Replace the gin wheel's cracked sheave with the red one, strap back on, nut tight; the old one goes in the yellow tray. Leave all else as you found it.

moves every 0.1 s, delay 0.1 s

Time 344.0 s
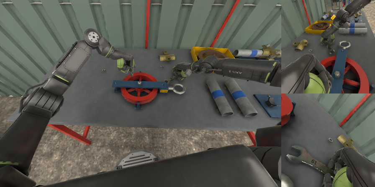C553 R558623374493599511450487586005t518533604i520562606m507543566r490540559l479540553e615548292 L485593347526588460416500446000t521456580i517453624m506456575r490460566l478461560e415577295 E490553

Rt501512495m500501498
Rr499501499l500501499
R499505498499500499500
R499503498i501487493m500501499
R499499498r500501499
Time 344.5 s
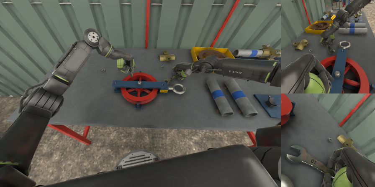C553 R558623374493599511450487586005t518533604i520562606m507544563r490542557l478542551e615548292 L485593347526588460416500446000t521456580i517453624m506456575r490460566l478461560e415577295 E490553

R499495498
R498490498r500501499
R498485498
R499482498t501510495i499487493
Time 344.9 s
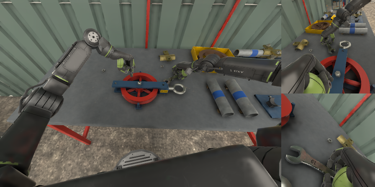C553 R558621373494599510450488586006t518533605i521562607m507545563r490543556l478542551e615548290 L485593346526588460416500446000t521456580i517453624m506456575r490460566l478461560e415577294 E490553

R499484498i499488493
R499490498t501509496
R499495499t500508496i502489493
R499497499t499507497
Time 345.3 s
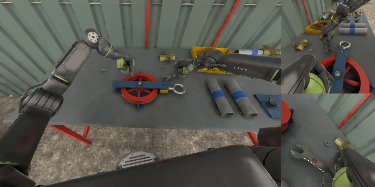C553 R558616373494599510450488586005t519533605i518562607m507545563r490543556l478542551e616546289 L485593346526588460416500446000t521456580i517453624m506456575r490460566l478461560e414577294 E490553

hold
Rt500509496i503488492
Rt500512494i503485490
hold
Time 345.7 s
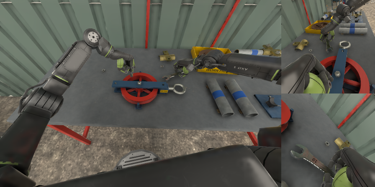C553 R558616373494599510450488586005t519533605i519562607m507545563r490543556l478542551e616546289 L485593346526588460416500446000t521456580i517453624m506456575r490460566l478461560e414577294 E490553

Rt500516493i503482489
R499497499
R499490499
R499481499500501500500t500514494
